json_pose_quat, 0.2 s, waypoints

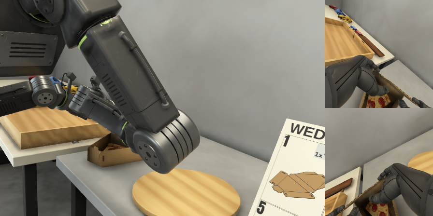R 386 -26 951, 57 68 -46, 71 -69 -15, 28, tips 13 12 105, 13 67 105, 6 37 63, -8 33 56, -18 33 50. L 383 62 952, 62 -64 -45, -66 -74 15, 28, tips 13 -12 104, 13 -67 106, 5 -37 63, -8 -34 56, -17 -33 50. Base. Camera -243 -665 1190, 78 59 -21, 61 -79 7
{"right": {"position": [0.386, -0.026, 0.951], "rotation": [0.260, -0.800, -0.296, -0.452], "gripper": 0.028, "thumb": [0.013, 0.012, 0.105], "index": [0.013, 0.067, 0.105], "middle": [0.006, 0.037, 0.063], "ring": [-0.008, 0.033, 0.056], "little": [-0.018, 0.033, 0.050]}, "left": {"position": [0.383, 0.062, 0.952], "rotation": [0.245, 0.809, -0.264, 0.464], "gripper": 0.028, "thumb": [0.013, -0.012, 0.104], "index": [0.013, -0.067, 0.106], "middle": [0.005, -0.037, 0.063], "ring": [-0.008, -0.034, 0.056], "little": [-0.017, -0.033, 0.050]}, "base": [0.000, 0.000, 0.000]}

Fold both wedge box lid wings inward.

{"right": {"position": [0.387, -0.026, 0.955], "rotation": [0.299, -0.805, -0.244, -0.450], "gripper": 0.027, "index": [0.013, 0.068, 0.105], "ring": [-0.008, 0.033, 0.055], "little": [-0.018, 0.033, 0.049]}, "left": {"position": [0.384, 0.062, 0.956], "rotation": [0.288, 0.811, -0.217, 0.460], "thumb": [0.013, -0.011, 0.105], "index": [0.013, -0.066, 0.106], "middle": [0.005, -0.036, 0.062], "little": [-0.018, -0.033, 0.049]}}
